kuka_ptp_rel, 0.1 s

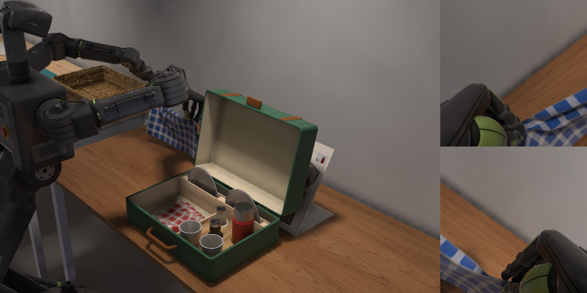R joints 103 23 -109 83 68 -61 70, 616 -86 197, -1 1 -100, 100 -2 -1, 0, tips 15 35 125, 22 48 125, 3 50 126, -13 47 122, -28 49 109. L joints 99 33 -102 86 65 -62 61, 619 147 200, 0 1 -100, -100 1 0, 0, tips 14 -42 124, 21 -49 125, 4 -49 126, -13 -47 122, -28 -49 109. Torso joints 434. Base. Camera -541 -1508 1021, 60 65 -46, 74 -67 1

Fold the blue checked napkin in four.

; hold
